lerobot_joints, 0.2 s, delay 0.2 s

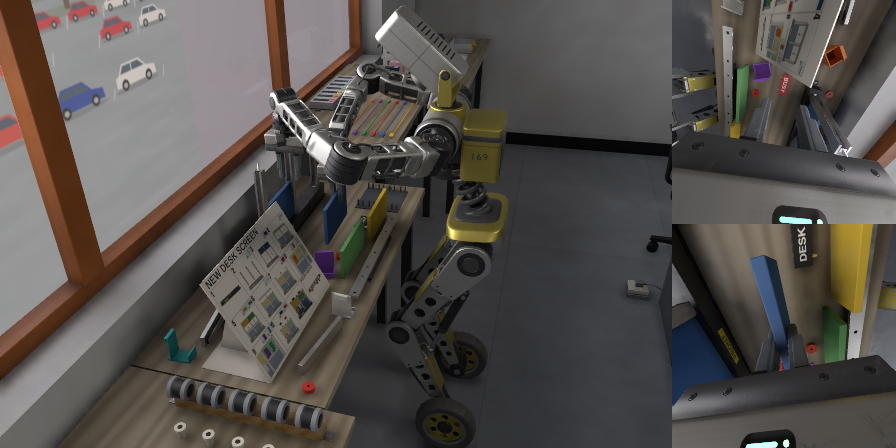R joints 103 4 -114 96 -79 66 -4, 379 38 145, 0 0 -100, -100 -2 0, 11. L joints 115 60 -94 100 -75 105 -48, 421 299 348, 0 0 -100, 100 -1 0, 34. Torso joints 375. Base. Camera -208 1697 1055, 29 -82 -50, -95 -31 -4
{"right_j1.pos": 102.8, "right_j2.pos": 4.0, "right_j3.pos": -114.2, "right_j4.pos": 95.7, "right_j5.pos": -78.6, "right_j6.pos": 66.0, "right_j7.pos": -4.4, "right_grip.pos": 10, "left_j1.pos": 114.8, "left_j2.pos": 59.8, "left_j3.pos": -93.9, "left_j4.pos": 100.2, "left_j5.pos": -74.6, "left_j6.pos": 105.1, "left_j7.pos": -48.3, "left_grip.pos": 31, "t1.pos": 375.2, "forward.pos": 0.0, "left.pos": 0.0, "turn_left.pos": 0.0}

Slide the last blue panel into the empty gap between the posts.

{"right_j1.pos": 106.5, "right_j2.pos": 6.9, "right_j3.pos": -110.6, "right_j4.pos": 94.2, "right_j5.pos": -74.2, "right_j6.pos": 70.9, "right_j7.pos": -8.2, "right_grip.pos": 0, "left_j1.pos": 114.8, "left_j2.pos": 59.8, "left_j3.pos": -93.9, "left_j4.pos": 100.2, "left_j5.pos": -74.6, "left_j6.pos": 105.0, "left_j7.pos": -48.3, "left_grip.pos": 31, "t1.pos": 375.3, "forward.pos": -0.2, "left.pos": 0.1, "turn_left.pos": 0.0}
